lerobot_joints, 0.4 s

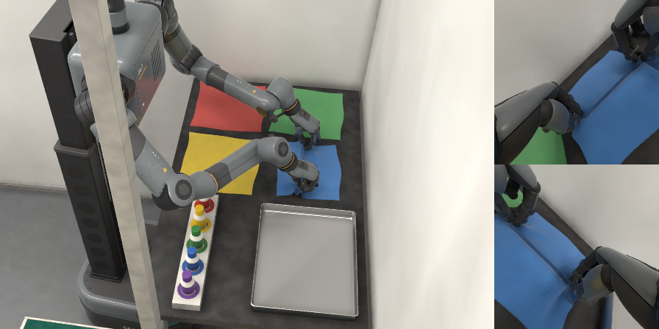R joints 37 19 -65 79 10 -56 58, 587 39 26, 1 0 -100, 96 29 1, 0, tips 17 41 122, 24 55 124, 6 51 124, -14 43 56. L joints 5 26 -24 99 10 -58 28, 561 225 29, 0 -1 -100, -100 6 0, 0, tips 16 -51 120, 25 -61 126, 6 -56 121, -14 -43 56. Torso joints 742. Base. Camera 650 -1233 1492, -13 66 -74, 98 22 2
{"right_j1.pos": 37.4, "right_j2.pos": 19.1, "right_j3.pos": -65.0, "right_j4.pos": 79.5, "right_j5.pos": 10.5, "right_j6.pos": -55.8, "right_j7.pos": 58.2, "right_grip.pos": 0, "right_thumb_x.pos": 17.4, "right_thumb_y.pos": 40.7, "right_thumb_z.pos": 121.9, "right_index_x.pos": 24.2, "right_index_y.pos": 55.2, "right_index_z.pos": 123.9, "right_middle_x.pos": 5.6, "right_middle_y.pos": 50.9, "right_middle_z.pos": 123.9, "right_ring_x.pos": -13.6, "right_ring_y.pos": 42.8, "right_ring_z.pos": 56.1, "left_j1.pos": 4.6, "left_j2.pos": 26.4, "left_j3.pos": -24.1, "left_j4.pos": 98.9, "left_j5.pos": 9.9, "left_j6.pos": -58.0, "left_j7.pos": 28.1, "left_grip.pos": 0, "left_thumb_x.pos": 15.9, "left_thumb_y.pos": -50.7, "left_thumb_z.pos": 120.1, "left_index_x.pos": 24.7, "left_index_y.pos": -60.7, "left_index_z.pos": 125.7, "left_middle_x.pos": 5.6, "left_middle_y.pos": -56.1, "left_middle_z.pos": 121.3, "left_ring_x.pos": -13.6, "left_ring_y.pos": -42.7, "left_ring_z.pos": 56.0, "t1.pos": 741.6, "forward.pos": 0.0, "left.pos": 0.0, "turn_left.pos": 0.0}

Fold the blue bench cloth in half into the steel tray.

{"right_j1.pos": 37.9, "right_j2.pos": 20.3, "right_j3.pos": -63.8, "right_j4.pos": 83.1, "right_j5.pos": 11.8, "right_j6.pos": -58.8, "right_j7.pos": 57.2, "right_grip.pos": 0, "right_thumb_x.pos": 20.3, "right_thumb_y.pos": 62.2, "right_thumb_z.pos": 112.2, "right_index_x.pos": 23.3, "right_index_y.pos": 43.3, "right_index_z.pos": 118.9, "right_middle_x.pos": 5.6, "right_middle_y.pos": 38.8, "right_middle_z.pos": 117.2, "right_ring_x.pos": -13.4, "right_ring_y.pos": 42.3, "right_ring_z.pos": 56.1, "left_j1.pos": 4.8, "left_j2.pos": 27.2, "left_j3.pos": -23.3, "left_j4.pos": 102.1, "left_j5.pos": 10.9, "left_j6.pos": -61.3, "left_j7.pos": 27.9, "left_grip.pos": 0, "left_thumb_x.pos": 20.0, "left_thumb_y.pos": -67.4, "left_thumb_z.pos": 111.5, "left_index_x.pos": 22.8, "left_index_y.pos": -42.6, "left_index_z.pos": 118.7, "left_middle_x.pos": 5.6, "left_middle_y.pos": -52.5, "left_middle_z.pos": 119.7, "left_ring_x.pos": -13.4, "left_ring_y.pos": -42.5, "left_ring_z.pos": 56.1, "t1.pos": 741.7, "forward.pos": 0.0, "left.pos": 0.0, "turn_left.pos": 0.0}
